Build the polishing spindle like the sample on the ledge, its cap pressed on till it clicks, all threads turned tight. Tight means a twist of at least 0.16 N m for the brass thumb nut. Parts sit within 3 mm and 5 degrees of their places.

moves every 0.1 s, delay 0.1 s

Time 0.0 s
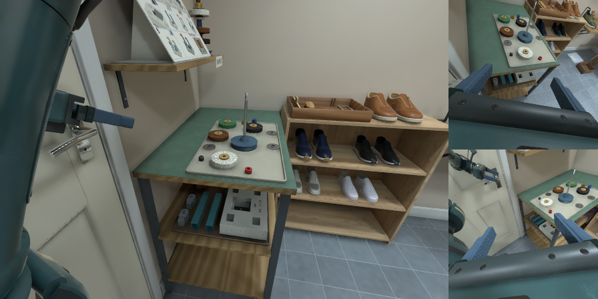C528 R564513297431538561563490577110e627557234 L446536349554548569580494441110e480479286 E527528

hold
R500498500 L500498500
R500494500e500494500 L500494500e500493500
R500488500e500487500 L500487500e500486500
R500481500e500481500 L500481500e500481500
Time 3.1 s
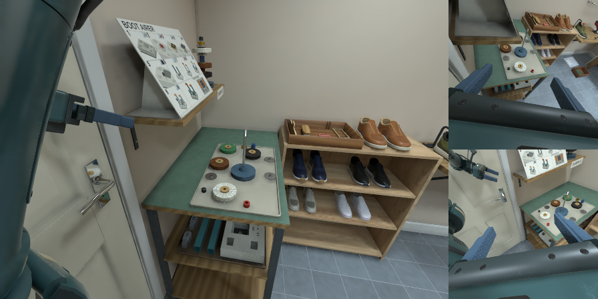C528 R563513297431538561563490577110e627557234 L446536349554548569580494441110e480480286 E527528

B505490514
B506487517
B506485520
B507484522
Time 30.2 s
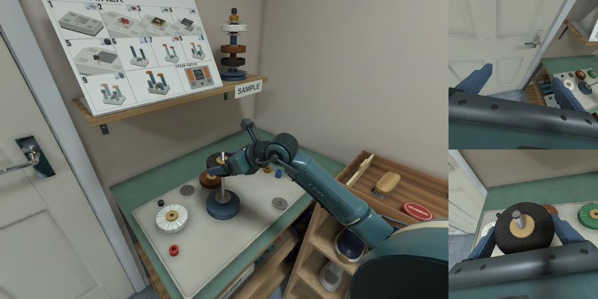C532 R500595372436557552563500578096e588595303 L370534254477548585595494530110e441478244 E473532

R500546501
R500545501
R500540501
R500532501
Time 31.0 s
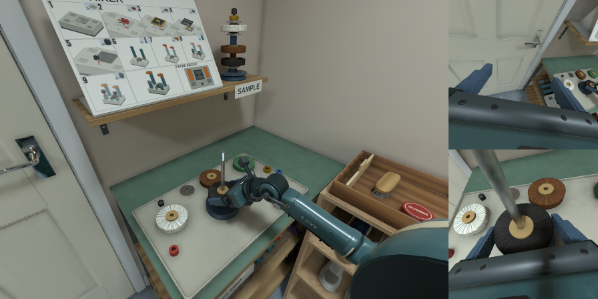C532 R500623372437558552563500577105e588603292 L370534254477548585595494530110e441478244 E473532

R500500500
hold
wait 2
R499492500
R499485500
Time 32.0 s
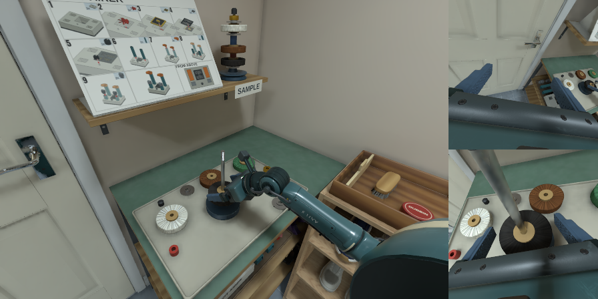C532 R500617372437558552563500577110e588602294 L370534254477548585595494530110e441478244 E473532

R500499500
R500499501500500500460
R500500501500500500460
R500501500500500500460
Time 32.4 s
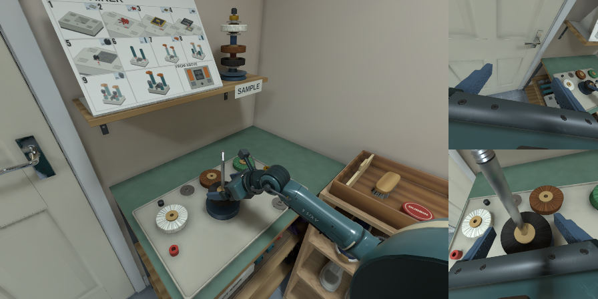C532 R500616372437558552563500577105e588602294 L370534254477548585595494530110e441478244 E473532

R500501499500500500460
R500500499500500500460
R500500500500500500460
R500500500500500500460
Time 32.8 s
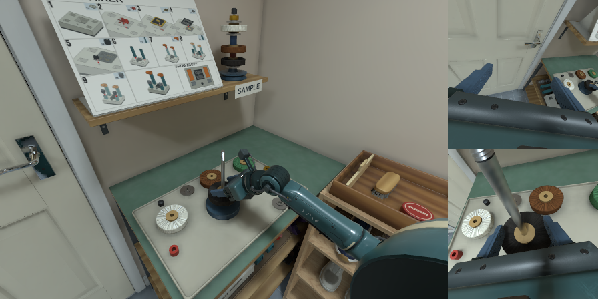C532 R500616372437558552563500577069e588602294 L370534254477548585595494530110e441478244 E473532

R500500500500500500460
R500500500500500500460
R500500500500500500460
R500500500500500500467
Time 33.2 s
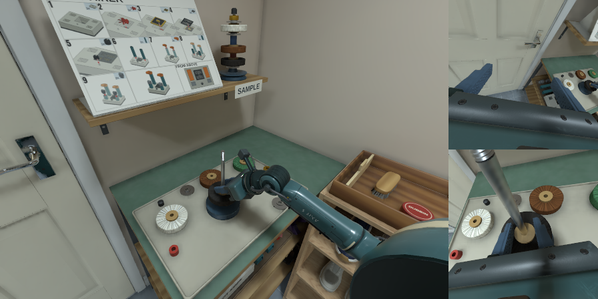C532 R500616372437558552563500577033e588602294 L370534254477548585595494530110e441478244 E473532

hold
hold
hold
R500500501
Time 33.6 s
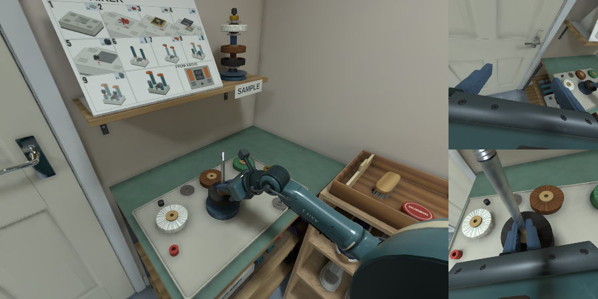C532 R500616372437558552563500577012e588602294 L370534254477548585595494530110e441478244 E473532

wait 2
R500495501
R500491501
R500486501
R500483501
R500482500
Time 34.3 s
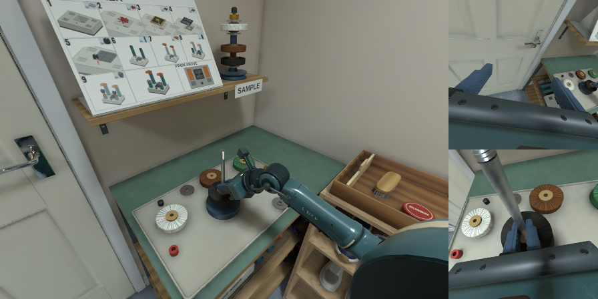C532 R500616371438560550563501577012e588601294 L370534254477548584595494530110e441477243 E473532

hold
R501486498
hold
hold
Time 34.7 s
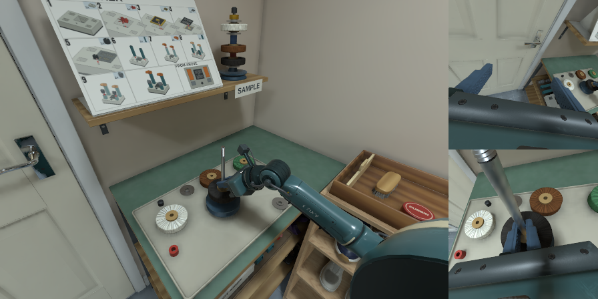C532 R500613371438559551563501577012e588600295 L370534254477548584595494530110e441477243 E473532

R509492507
R518492515
R524491521
R524492520502500501500
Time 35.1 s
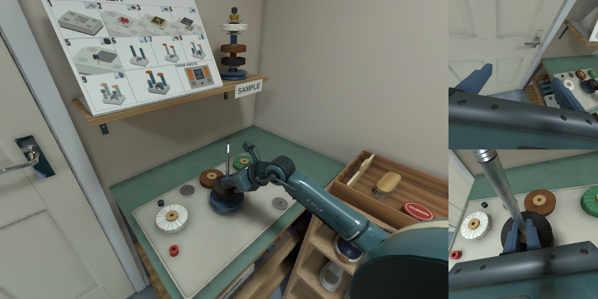C532 R505612376437559551563501577012e590599296 L370534254477548584595494530110e441477243 E473532

R524492520
R524491521
R524491521502501501500
R524490521
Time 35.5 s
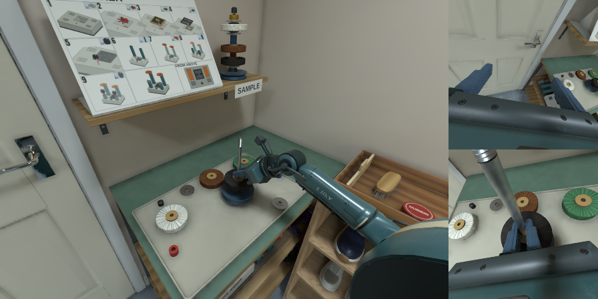C532 R514613385437559550563501578012e594594298 L370534254477548584595494530110e441477243 E473532

R524490521
R522491519
R516494514
R510498507
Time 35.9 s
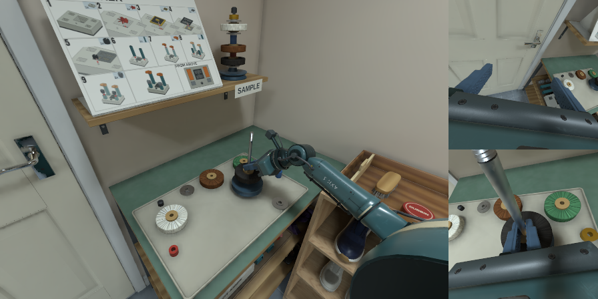C532 R524613394437559551563500578012e595591301 L370534254477548584595494530110e441477243 E473532

R504501502
R500506501501500501528
R500502500
hold
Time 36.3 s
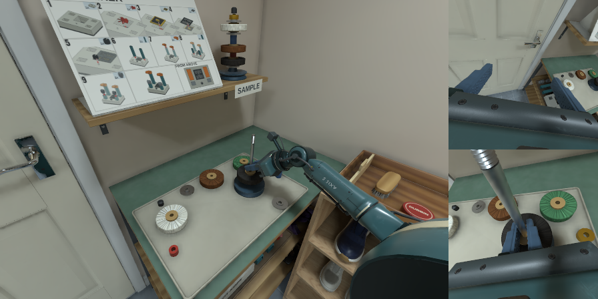C532 R525615397436557552563499577019e593592301 L370534254477548585595494530110e441478244 E473532

R501508497
R500506499
hold
hold
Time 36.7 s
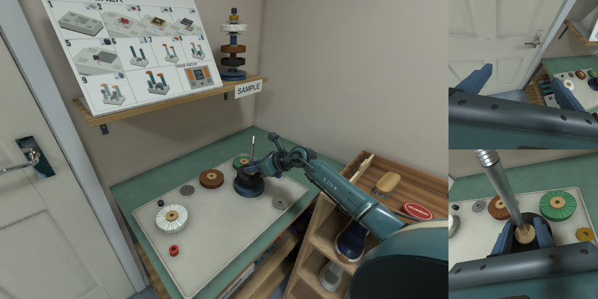C532 R525616396437557552563500578040e594592301 L370534254477548585595494530110e441478244 E473532

hold
hold
hold
R508496488
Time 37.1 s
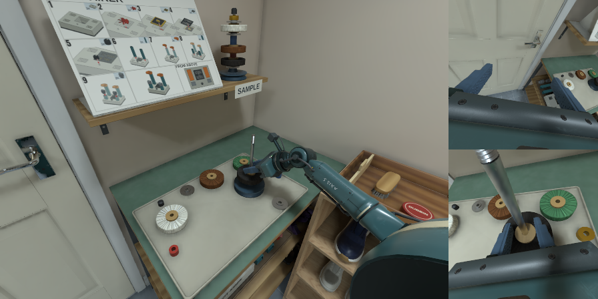C532 R525616396437558552563500578040e594592301 L370534254477548585595494530110e441478244 E473532

R514493476e522495481
R504495463500497500500e522497477
R488501454499494499500
R477505452499493499500
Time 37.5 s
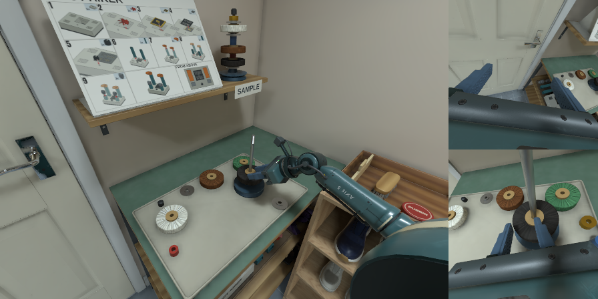C532 R527615384435558550561500579040e601591294 L370534254477548585595494530110e441478244 E473532

R473506453500493499500
R471508452500492500500
R471507454499492500500
R467507456499493499500
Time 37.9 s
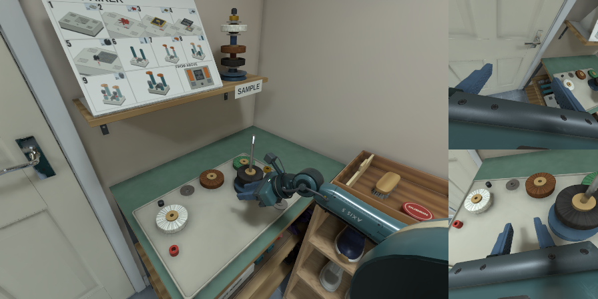C532 R516617363431559542552500585040e605592287 L370534254477548585595494530110e441478244 E473532

R464507459499493499500
R460507463500493499500
R457506467500493499500
R455507470499492499500
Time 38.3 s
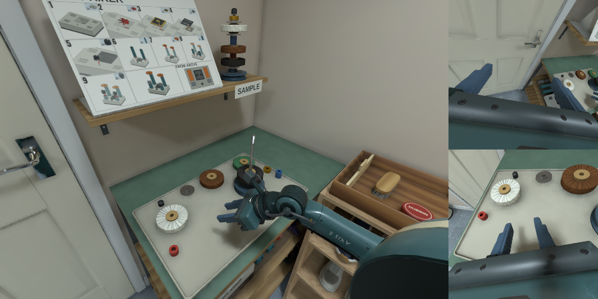C532 R502620347428560536544499590040e601598284 L370534254477548585595494530110e441478244 E473532

R454507473499493500500
R453507473500493500500
R455506474500493499500
R463505479499494499500
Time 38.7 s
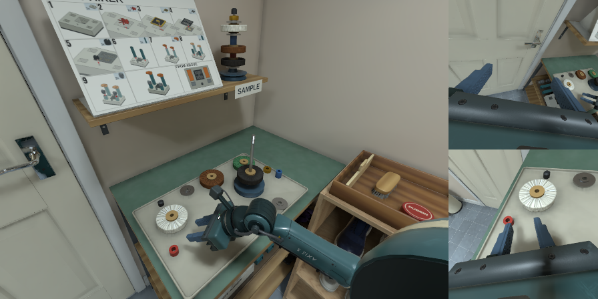C532 R479623333425561526533500594040e586608285 L370534254477548585595494530110e441478244 E473532

R472503484499496500500
R486502492500498500500
R496501497
hold
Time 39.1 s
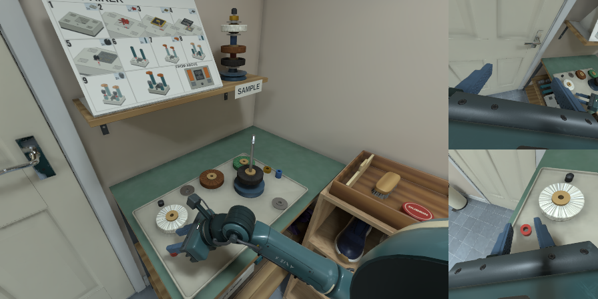C532 R469625328424562522528500596040e576612286 L370534254477548585595494530110e441478244 E473532

hold
R495508502
R490517503
R491522502
R495521501
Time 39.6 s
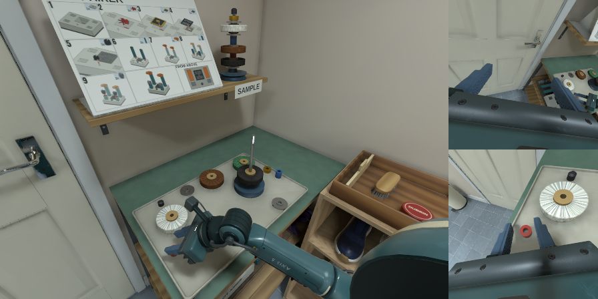C532 R466628328424561522528500596040e574613286 L370534254477548585595494530110e441478244 E473532

R499517501
R500512500
R500506500
R500501500
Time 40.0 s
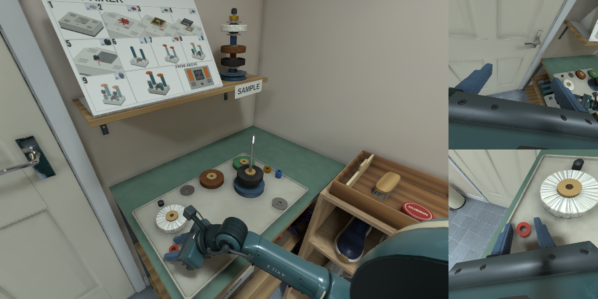C532 R465636328424561522528500596040e573614284 L370534254477548585595494530110e441478244 E473532

hold
R500500500500500500460
hold
hold
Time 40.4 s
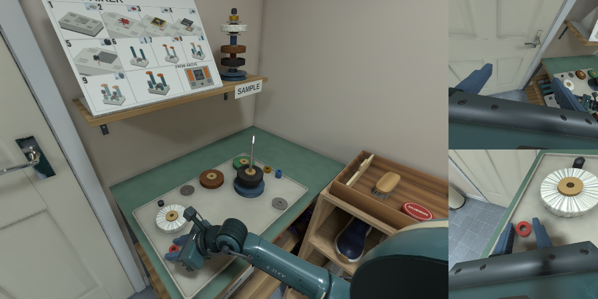C532 R465636328424561522528500596035e573614284 L370534254477548585595494530110e441478244 E473532

hold
hold
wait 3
R502485502500501500500
R506471505500503500500
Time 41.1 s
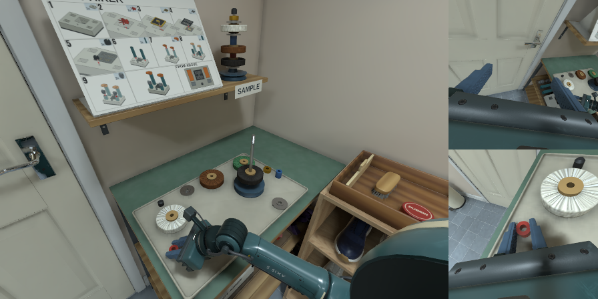C532 R465636328424561522528500596024e573614284 L370534254477548585595494530110e441478244 E473532

R514467512500506500500
R521470520500509500500
R528471527500510500500
R533472531500511500500e513492507
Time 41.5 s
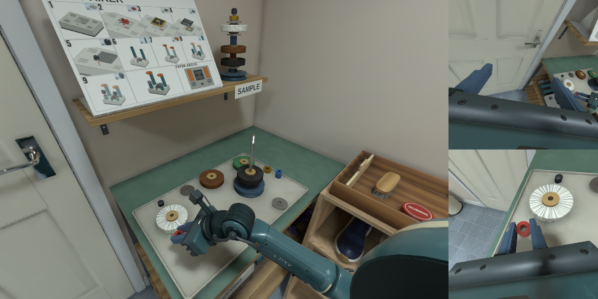C532 R471623334426561529536500593024e575612286 L370534254477548585595494530110e441478244 E473532

R535472532500511500500e513491507
R535472532500511500500
R535471532500511500500
R535471532500511500500
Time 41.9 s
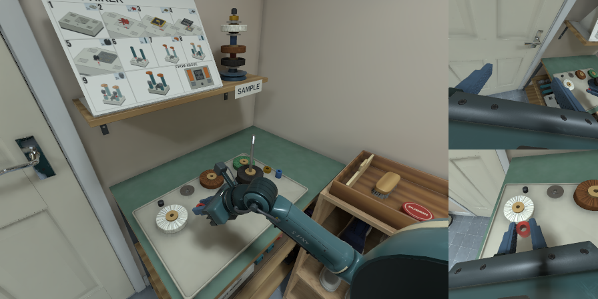C532 R486611347432561540551500586024e582608290 L370534254477548585595494530110e441478244 E473532

R535472532500511500500
R535472532500511500500
R535472532500511500500
R536472532500511500500
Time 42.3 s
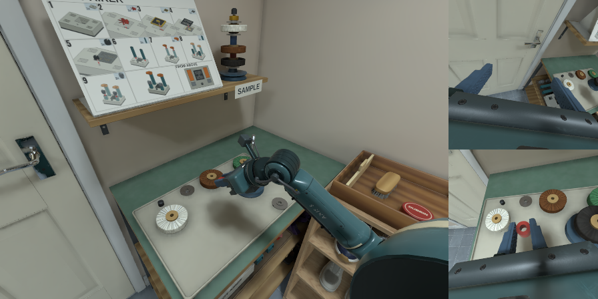C532 R502598362440561551565500576024e587602295 L370534254477548585595494530110e441478244 E473532

R536472532500512500500
R536472532501512500500
R536474531501510500500e504486512
R535475530500508500500e503486512
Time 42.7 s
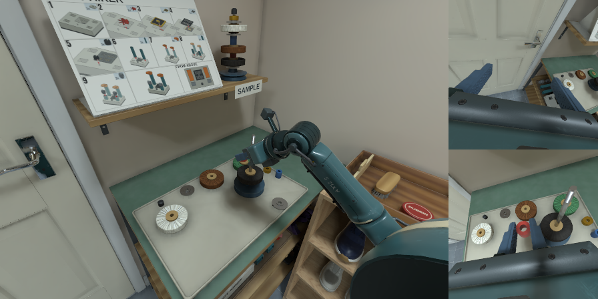C532 R518586376450561561577500564024e591595301 L370534254477548585595494530110e441478244 E473532

R529480526500507500500
R522486519500506500500
R512492510
hold
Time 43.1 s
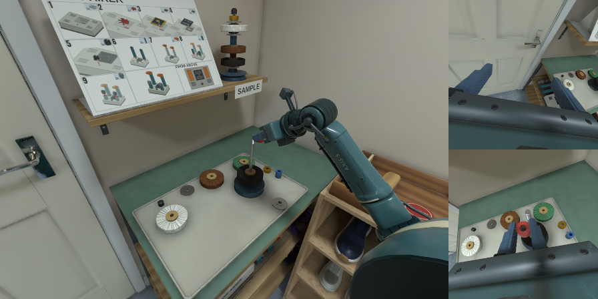C532 R531577387456561566584501555024e592589305 L370534254477548585595494530110e441478244 E473532

hold
hold
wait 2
R499501500
hold
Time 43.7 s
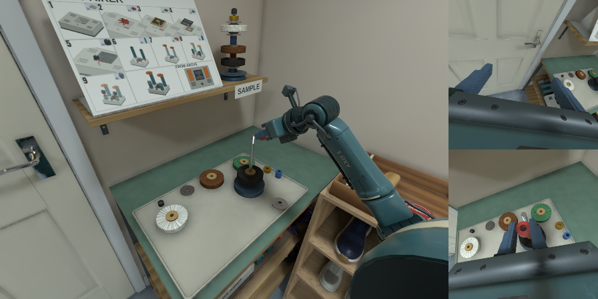C532 R532576388457561566584500555024e592589306 L370534254477548585595494530110e441478244 E473532

hold
hold
R496500509
R491501517
R490501519
